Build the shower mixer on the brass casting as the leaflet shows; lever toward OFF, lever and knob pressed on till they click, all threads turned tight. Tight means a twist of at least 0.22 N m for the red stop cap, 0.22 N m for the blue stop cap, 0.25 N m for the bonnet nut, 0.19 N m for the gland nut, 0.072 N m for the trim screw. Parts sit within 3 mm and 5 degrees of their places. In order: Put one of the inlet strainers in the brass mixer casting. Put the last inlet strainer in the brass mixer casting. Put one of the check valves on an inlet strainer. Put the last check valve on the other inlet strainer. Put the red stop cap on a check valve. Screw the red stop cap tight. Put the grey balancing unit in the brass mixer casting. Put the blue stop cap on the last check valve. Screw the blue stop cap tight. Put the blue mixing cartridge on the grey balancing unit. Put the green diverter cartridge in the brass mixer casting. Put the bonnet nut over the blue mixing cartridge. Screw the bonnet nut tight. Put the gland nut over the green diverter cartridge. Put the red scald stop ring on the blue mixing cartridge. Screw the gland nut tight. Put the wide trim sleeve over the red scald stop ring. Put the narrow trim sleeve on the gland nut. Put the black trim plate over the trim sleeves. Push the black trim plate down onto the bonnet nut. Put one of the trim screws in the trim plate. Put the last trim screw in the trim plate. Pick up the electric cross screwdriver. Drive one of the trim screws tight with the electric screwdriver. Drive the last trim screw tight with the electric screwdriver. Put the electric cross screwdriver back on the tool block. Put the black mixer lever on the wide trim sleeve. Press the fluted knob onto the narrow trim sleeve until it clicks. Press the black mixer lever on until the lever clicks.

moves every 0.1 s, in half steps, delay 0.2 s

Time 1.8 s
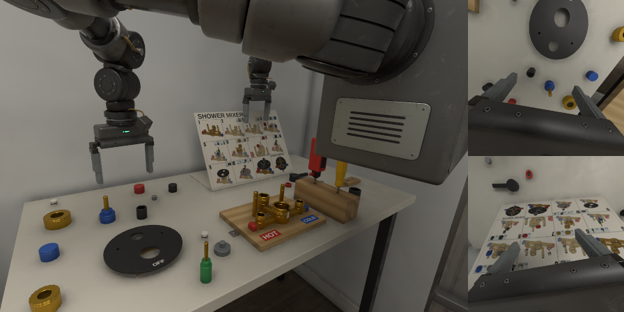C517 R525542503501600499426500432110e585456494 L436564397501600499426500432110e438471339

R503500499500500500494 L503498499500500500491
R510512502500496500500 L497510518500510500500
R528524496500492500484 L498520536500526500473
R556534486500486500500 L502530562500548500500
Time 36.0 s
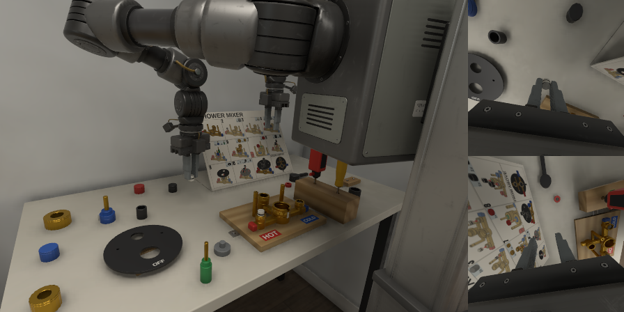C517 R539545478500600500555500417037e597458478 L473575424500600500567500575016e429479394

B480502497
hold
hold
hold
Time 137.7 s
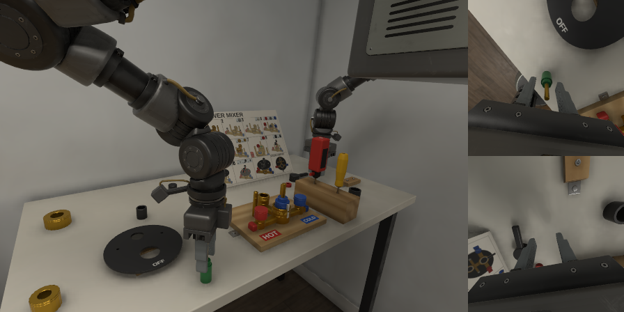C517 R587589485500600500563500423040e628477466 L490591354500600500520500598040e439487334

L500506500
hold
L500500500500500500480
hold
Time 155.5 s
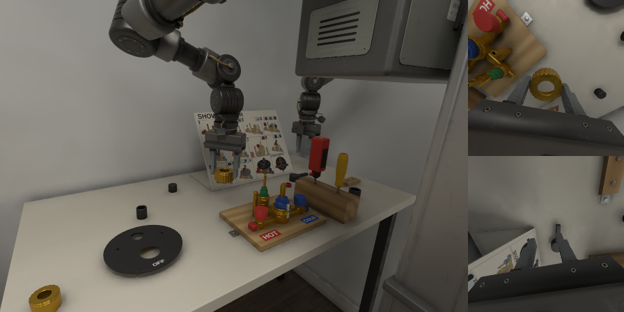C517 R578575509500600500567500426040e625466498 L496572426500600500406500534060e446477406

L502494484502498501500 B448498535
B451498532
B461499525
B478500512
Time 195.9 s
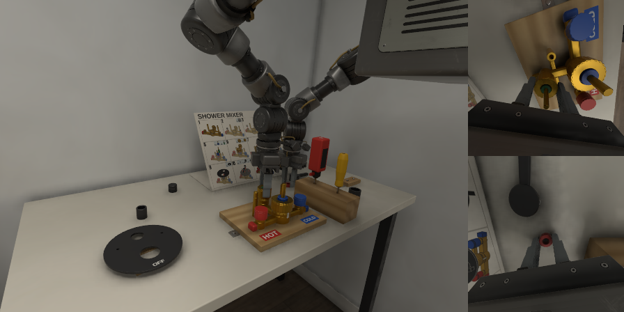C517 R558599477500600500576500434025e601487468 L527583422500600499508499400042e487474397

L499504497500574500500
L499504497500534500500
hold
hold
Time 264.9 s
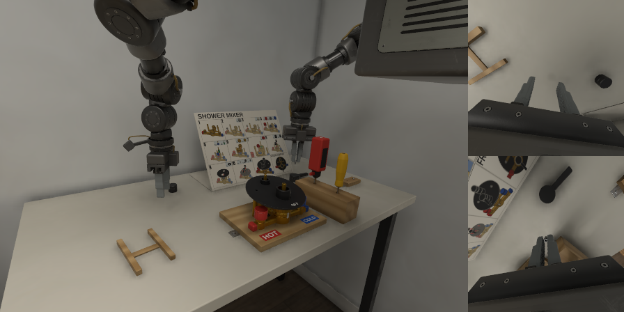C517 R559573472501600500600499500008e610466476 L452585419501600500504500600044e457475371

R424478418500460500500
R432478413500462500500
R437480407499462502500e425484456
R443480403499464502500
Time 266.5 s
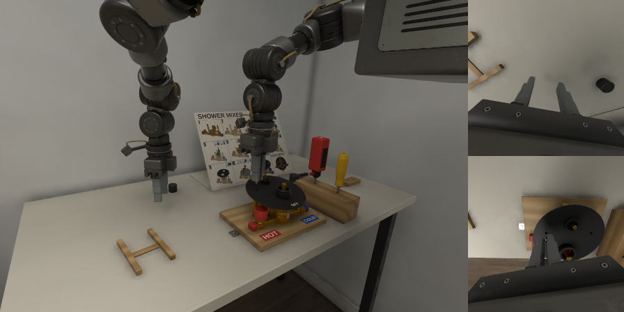C517 R519568410501600500566499575008e561466439 L451588419500600501505499600044e459478372

hold
R498500499500498500500
R500500500
hold
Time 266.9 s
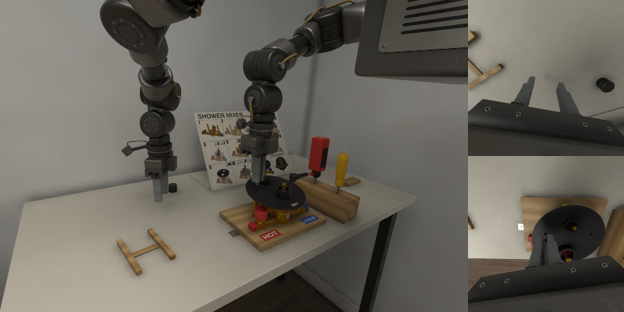C517 R519569410500600500566500575008e562468440 L451588419500600501505499600044e459478372

hold
R500508500
R501518498e502524496
R501520498e503530497
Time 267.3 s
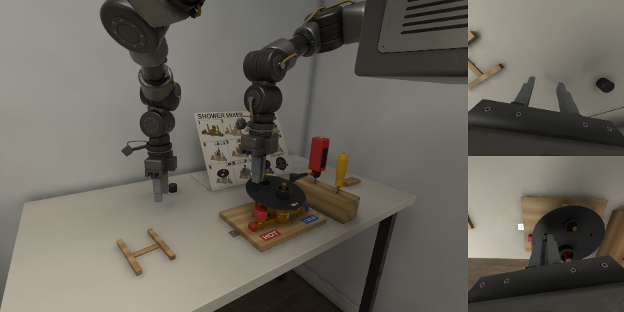C517 R519569410500600500565500576008e562467440 L451588419500600500505500600044e459478372

R500516500e506528500
R500514504
R501514503
R499512502
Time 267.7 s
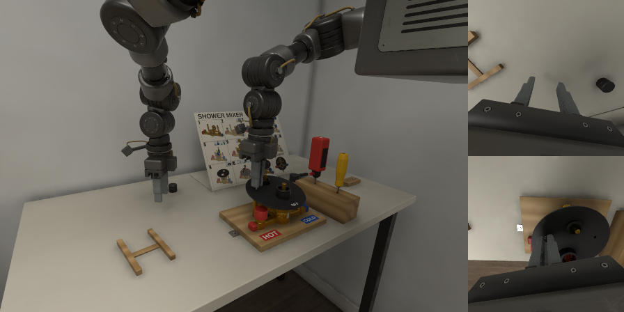C517 R519572410501600500565500576008e563472440 L451588419500600500505499600044e459478372

R499512502502506501500e496500494
R499508502500538500500e501506498
R499504502500572500500
R499504502500592500500
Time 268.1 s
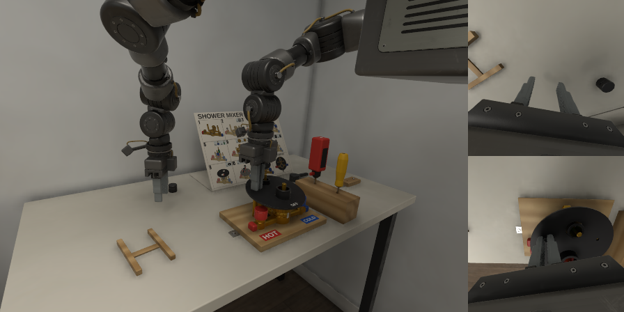C517 R519574410500600500568500574008e563474439 L451588419500600501505499600044e459478372

R499504502500596500500
R501504503500600500500
R501504503500594500500
R501504503500560500500
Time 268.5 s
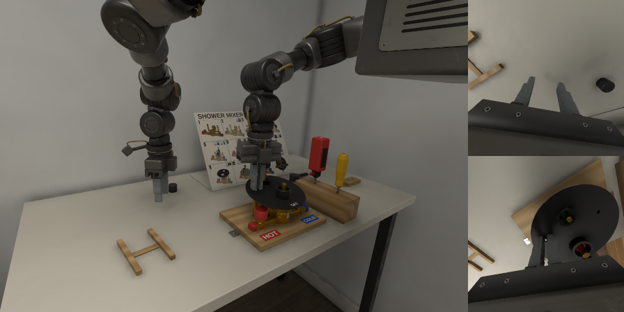C517 R519574410500600500598500521008e564478440 L451588419500600501505499600044e459478372

R501504503500528500500
hold
hold
R500500500500500500500
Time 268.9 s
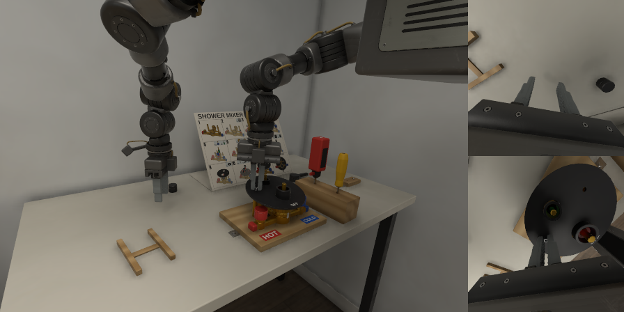C517 R519574410500600500599500486008e566482440 L451588419500600501505499600044e459478372

hold
hold
hold
R500500500500500500510
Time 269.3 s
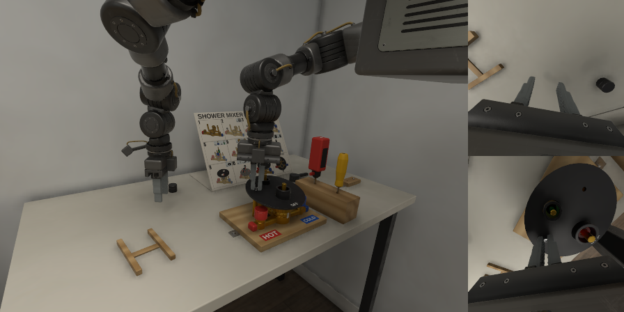C517 R519574410500600499599500486008e566482440 L451588419500600501505499600044e459478372

hold
hold
hold
R500498500
R501484503
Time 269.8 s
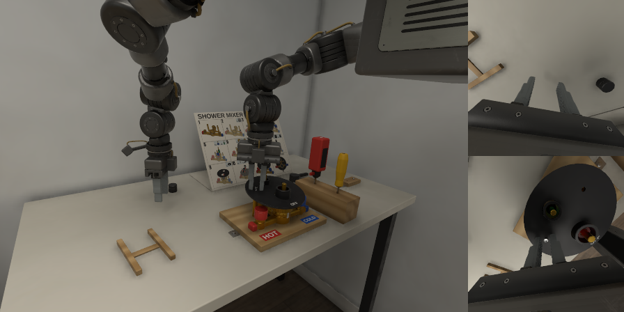C517 R519574410500600499599500486018e566482440 L451588419500600501505499600044e459478372

R503466508e500468515
R518454536e511450537
R534454568e530450558
R550472594e552468572
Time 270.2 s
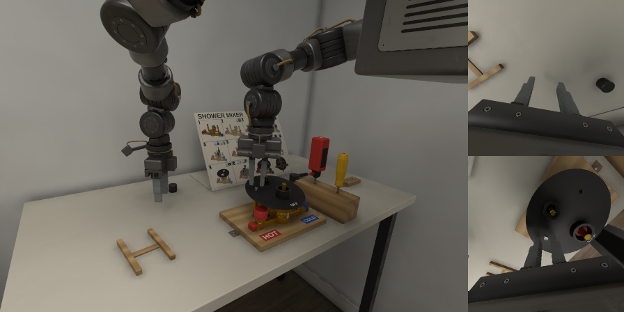C517 R519570411500600499599500486018e566480441 L451588419500600501505499600044e459478372

R554492605500502500500e567480573
R556508610
R554512609
R555514607
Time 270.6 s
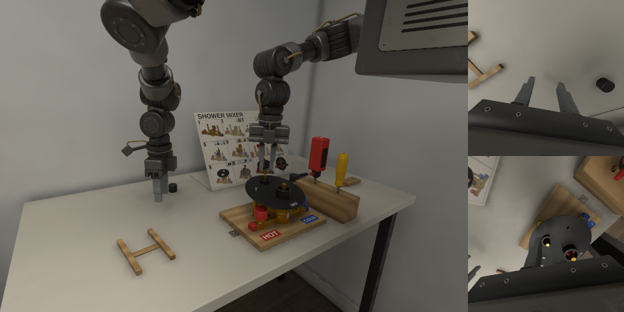C517 R529566430500600500599500485018e575472455 L451588419500600500505500600044e459478372

R558514606
R563516604500502500500
R568516598
R576516592
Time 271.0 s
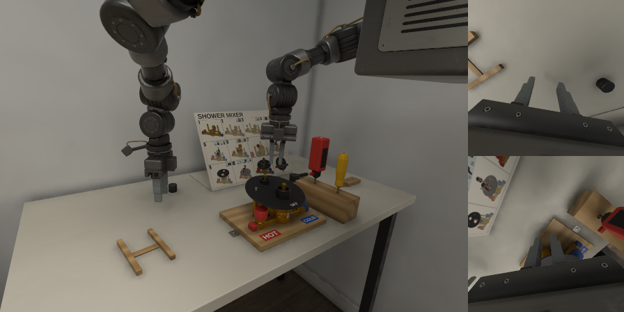C517 R540568451500600500599500485018e589471466 L451588419500600501505499600044e459478372

R582514588
R588514580e578492532
R594516572500502500503
R599514563
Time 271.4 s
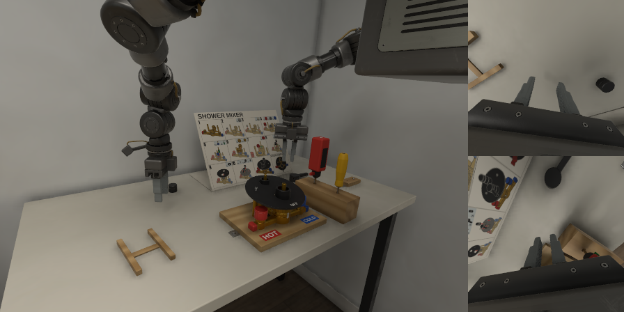C517 R553571468500600499599500484018e605471474 L451588419500600500505499600044e459478372

R607514555500502500500
R610514548
R614516539
R615514531
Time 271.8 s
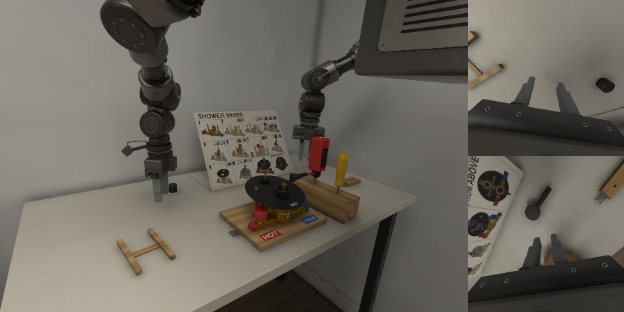C517 R575575482500600499599500483021e623470479 L451588419500600500505500600044e459478372

R617514525500502500500e597494501
R618514523e597490497
R621514522
R619516521
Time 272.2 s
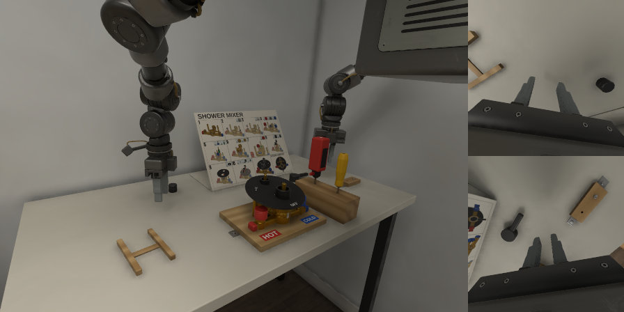C517 R598578489500600499598500482021e643470480 L451588419500600500505499600044e459478372

R617518521500502500500
R603530519
R581544514
R549548507
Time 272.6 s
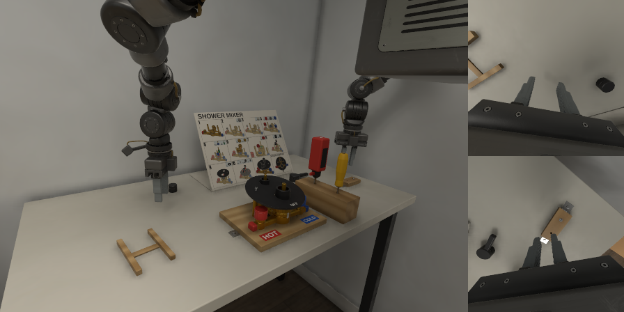C517 R622581493500600499598500481021e662469478 L451588419500600500505500600044e459478372

R520540504
R499522502
hold
hold
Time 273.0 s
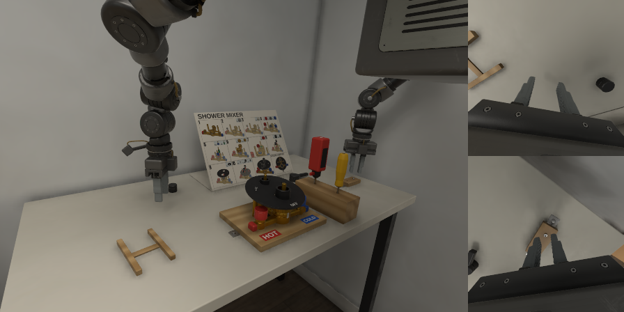C517 R630590495500600499598500481021e667474476 L451588419500600500505500600044e459478372

hold
hold
R499514497
R498528495
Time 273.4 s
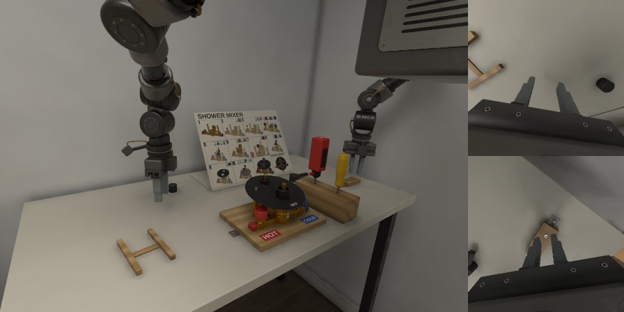C517 R630590495500600499598500481021e667475476 L451588419500600501505499600044e459478372

R498534495
R499528497
R501516498
Re492496503
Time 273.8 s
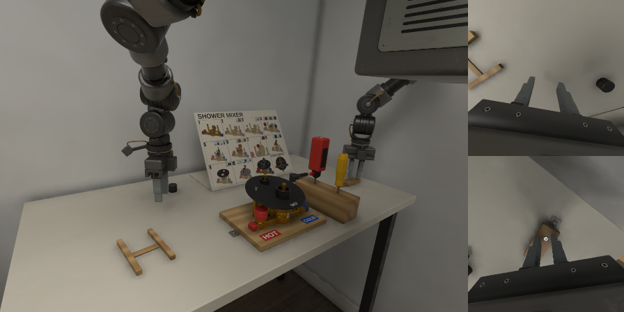C517 R630594494500600499598500481021e665477475 L451588419500600500505500600044e459478372

hold
R500502500501500498479
hold
R500502500500500500500
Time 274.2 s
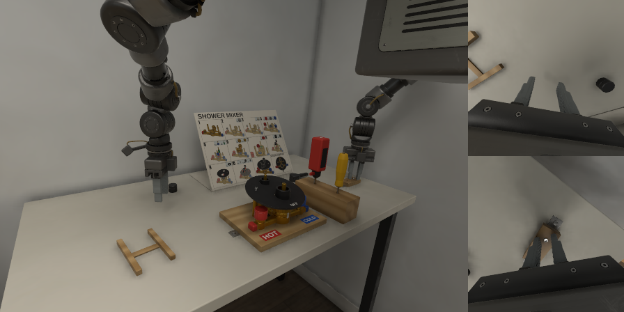C517 R630596494500600500598500481021e663478476 L451588419500600501505499600044e459478372

hold
hold
hold
R500482500
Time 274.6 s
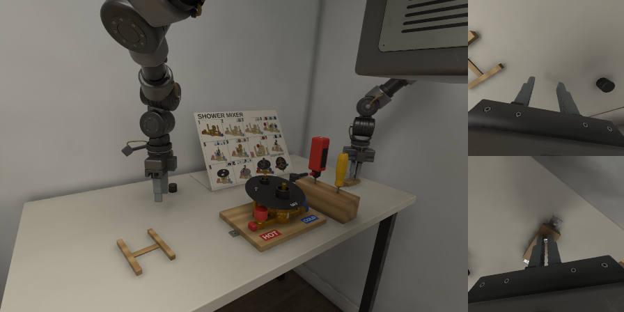C517 R630596494500600500598500481008e663478476 L451588419500600501505499600044e459478372

R494460498
R471438492
R444430483
R414436477
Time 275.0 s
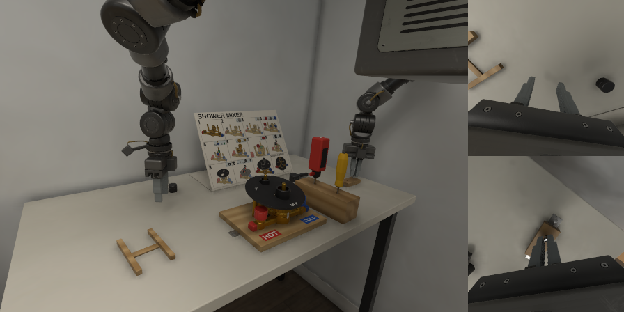C517 R629591494500600500598500481008e665475476 L451588419500600500505500600044e459478372

R399454473
R390470472
R390476472
R390476472
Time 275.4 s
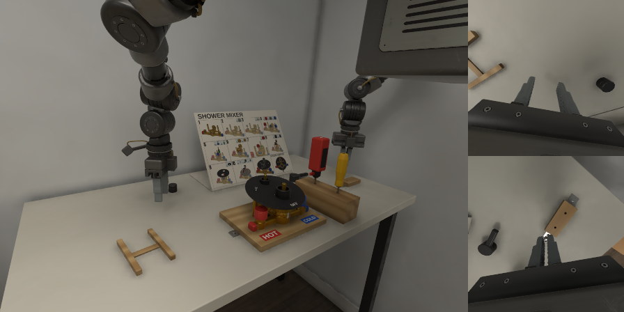C517 R615581490500600500598500481008e659470479 L451588419500600501505499600044e459478372

R391478470e402494507
R389476469
R391478470
R390478467
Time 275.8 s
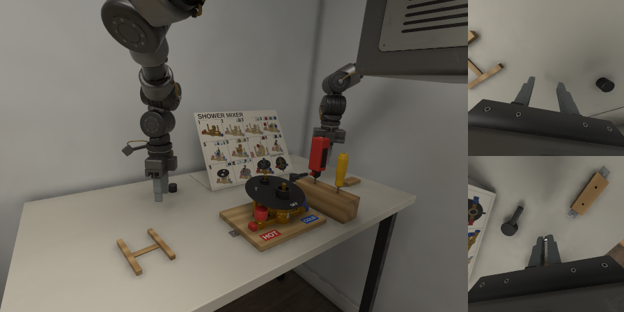C517 R593576484500600500598500481008e641470481 L451588419500600500505500600044e459478372

R392476464
R397476457
R402476448
R408476436e413492475
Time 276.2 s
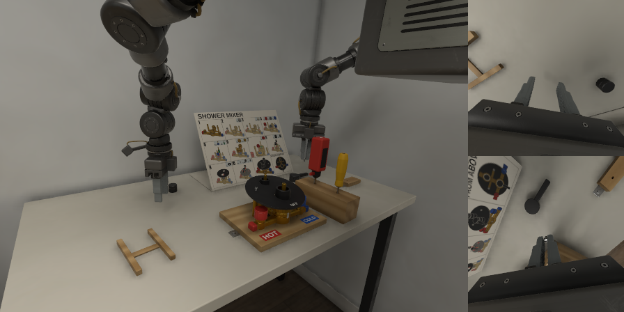C517 R568571476500600500598500481008e622469479 L451588419500600500505500600044e459478372

R414474425e416490472
R424476416e422492470
R438478409
R454478398
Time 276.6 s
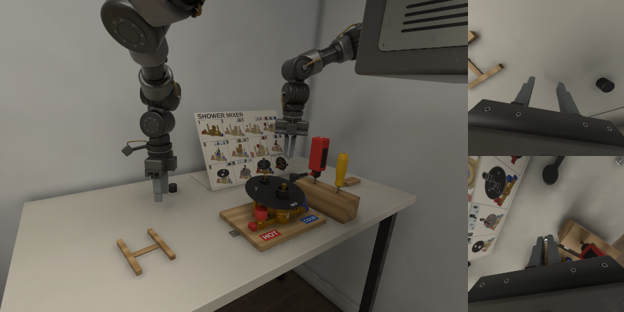C517 R552567465500600500598500481008e604468474 L451588419500600500505500600044e459478372

R467480391
R480484386e444490468
R489492391e443486465
R496512405e453502467
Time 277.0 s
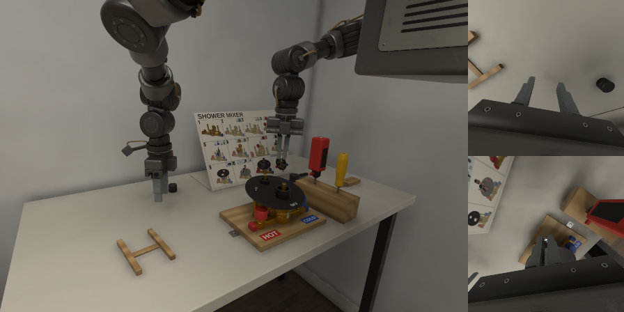C517 R541562443500600500598500481008e592468468 L451588419500600500505500600044e459478372

R499534430e467526471
R501540461
R503534488
R502520501
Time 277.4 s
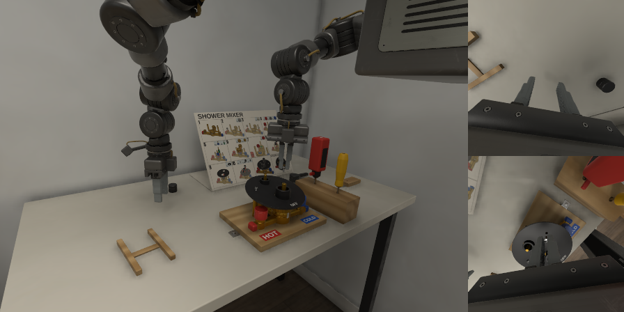C517 R540565425500600500598500481008e582469461 L451588419500600501505499600044e459478372

hold
hold
hold
R498508499
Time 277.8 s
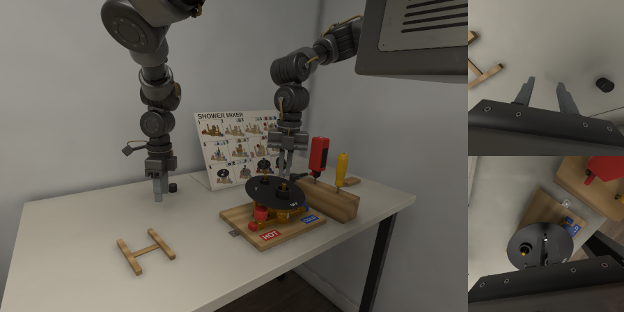C517 R541569425500600500598500481008e581472460 L451588419500600500505500600044e459478372

R498516499
R500518500
R500514500
R502512501
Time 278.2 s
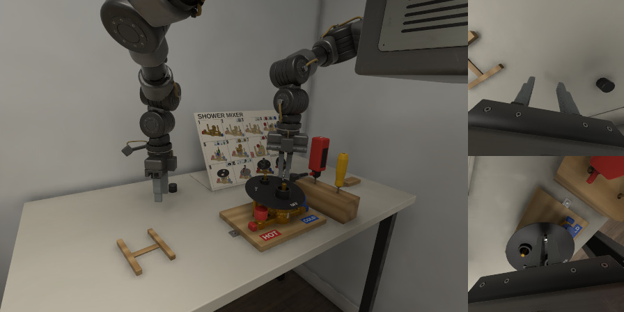C517 R540571425500600500598500481008e581473459 L451588419500600500505499600044e459478372

R503512499
R502512501
R500512500500506500500
R500508500500538500500
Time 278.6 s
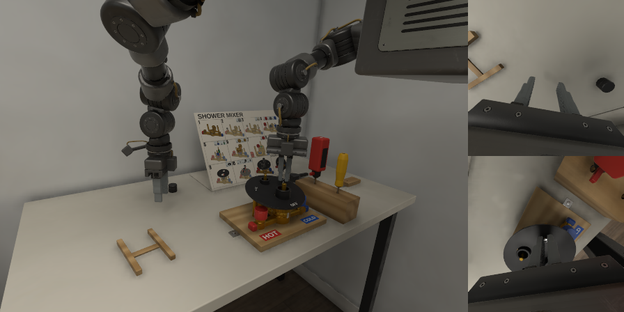C517 R541573425500600500598500481008e581475459 L451588419500600501505499600044e459478372

R500502500500572500500
R500502500500592500500
R500502500500598500500e510516502
R500502500500598500500e500500500
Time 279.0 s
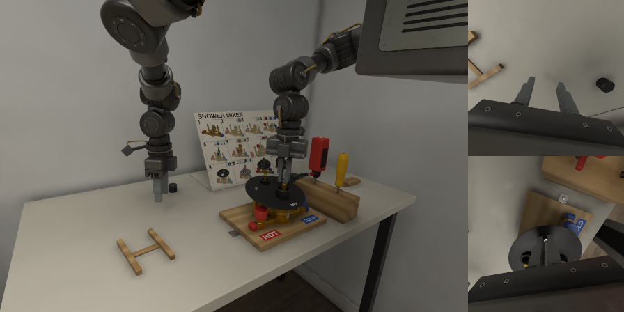C517 R541574425500600500588500452008e582478459 L451588419500600501505499600044e459478372

R501502498500592500500
R503502499500560500500
hold
hold
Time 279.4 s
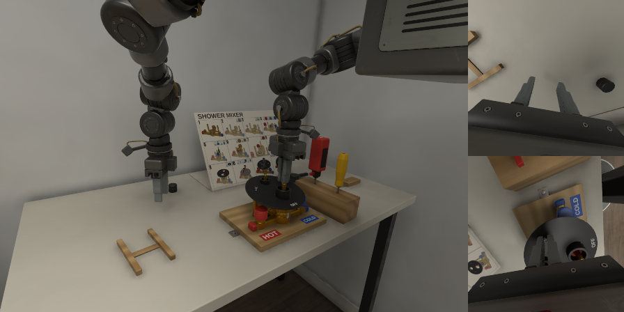C517 R540574425500600500542500409008e583480459 L451588419500600501505499600044e459478372

hold
R500500500
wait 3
R500500500500500500510
hold
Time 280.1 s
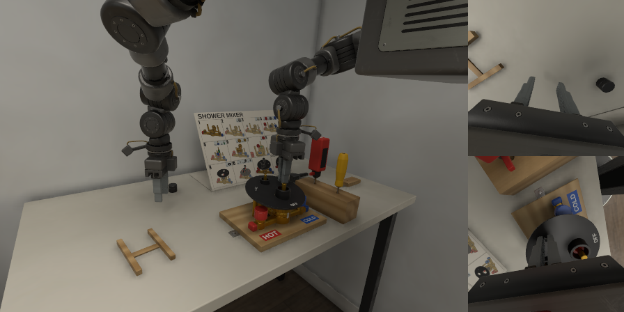C517 R540574425500600500537500407008e584481459 L451588419500600501505499600044e459478372

hold
hold
R502492501
R502476501500498500500e495468507
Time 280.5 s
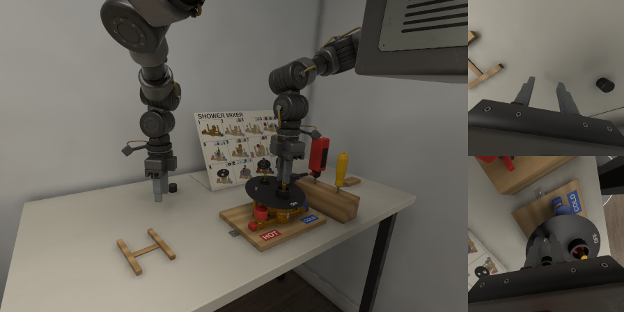C517 R540574425500600500537500407018e584481459 L451588419500600501505499600044e459478372

R511454505500484500507e496440516
R528430516500454500500e510422528
R546416526500428500508e531418539
R555414534500412500500e545416543
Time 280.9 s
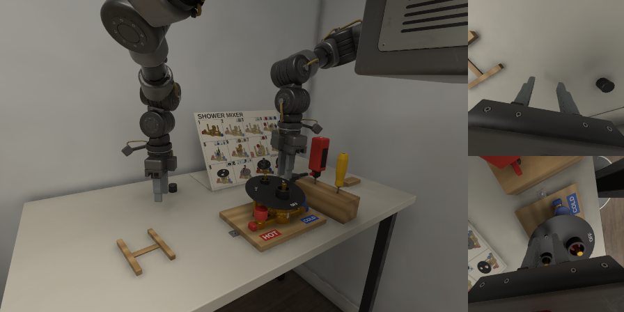C517 R541570425500600500541500409025e583475460 L451588419500600500505500600044e459478372

R559418535498406499508e547418539
R557422535499406497500
R555424534501408498508
R555424534500406500500
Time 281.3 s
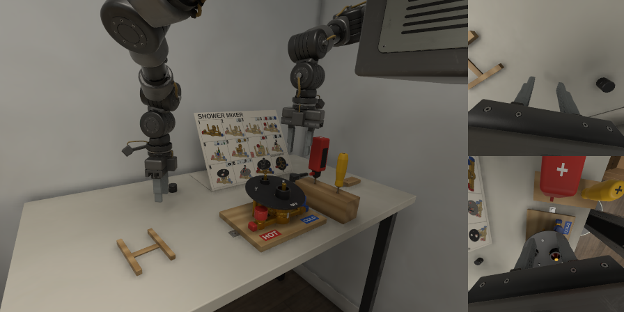C517 R552552432500600500587500451041e591459468 L451588419500600500505500600044e459478372

R556430532500406500508
R557436535498406499500
R553456533501412498505e562452517
R545490527501424498500e550480516
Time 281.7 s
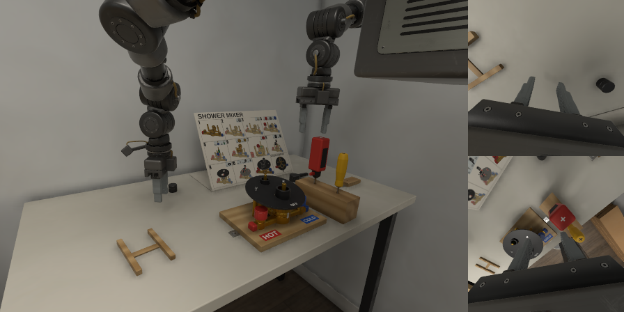C517 R563537439500600500599500513057e604444474 L451588419500600500505499600044e459478372

R534518518501444498500e528506510
R518530510498470499500
R505526504
R499514502
